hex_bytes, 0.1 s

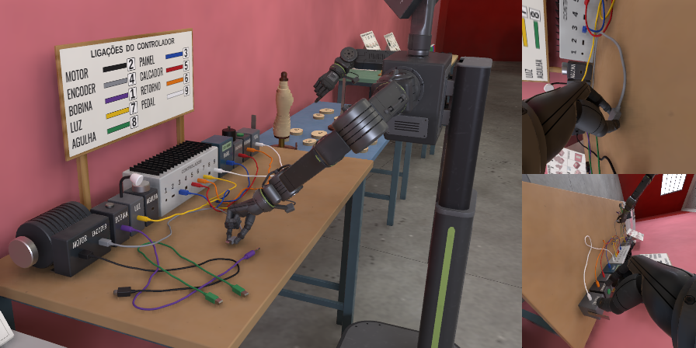R 230 428 2124, -55 81 17, -29 0 -96, 14, tips 12 21 104, 13 58 105, 6 36 62, -8 34 55, -18 33 50. L -60 638 1320, -35 83 -44, 80 3 -60, 4, tips 13 -27 104, 13 -50 106, 6 -37 54, -8 -35 49, -18 -34 44. Base. Camera 652, 1 33 94, 100 -2 0

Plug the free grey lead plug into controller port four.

800800800800800800D2F80080080080080080080080080080080080080080080080080080086978B883FFF800800800800800800800800800800800800800800800800800800
